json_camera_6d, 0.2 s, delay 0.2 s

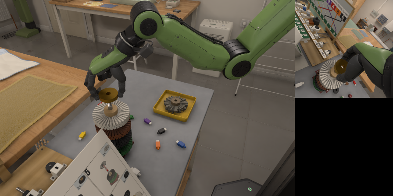R -110 -13 559, -2 77 63, -100 3 -6, 47, tips 15 14 125, 24 76 126, 6 76 125, -10 43 56. Camera 594, -1 -78 -63
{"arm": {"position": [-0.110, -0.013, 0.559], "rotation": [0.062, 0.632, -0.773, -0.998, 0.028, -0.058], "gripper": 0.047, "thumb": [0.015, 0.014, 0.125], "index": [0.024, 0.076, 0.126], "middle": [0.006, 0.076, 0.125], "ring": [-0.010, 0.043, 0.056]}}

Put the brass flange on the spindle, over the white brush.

{"arm": {"position": [-0.110, 0.008, 0.575], "rotation": [0.072, 0.631, -0.772, -0.997, 0.034, -0.064], "gripper": 0.032, "thumb": [0.015, 0.027, 0.124], "index": [0.024, 0.069, 0.125], "middle": [0.006, 0.070, 0.124], "ring": [-0.010, 0.043, 0.056]}}
